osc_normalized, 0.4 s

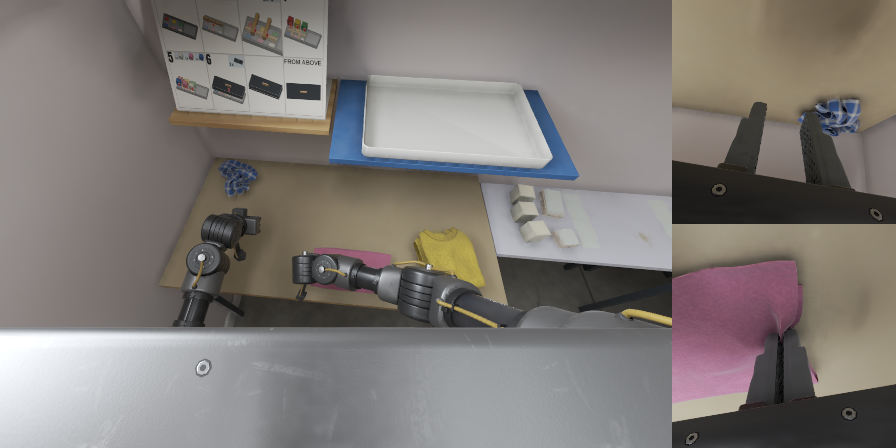R 431 66 777, 38 -7 -92, 11 99 -3, 3. L 543 278 910, 63 0 -77, 8 99 7, 30. Base. Head 0 60. Camera 116 1 1620, 50 0 -87, 0 -100 0

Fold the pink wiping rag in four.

[-0.002, -0.033, 0.073, 0.068, -0.004, 0.002, 1.00, 0.000, 0.000, 0.000, 0.000, 0.000, 0.000, 0.46, 0.000, 0.000, 0.000, 0.000, 0.000]
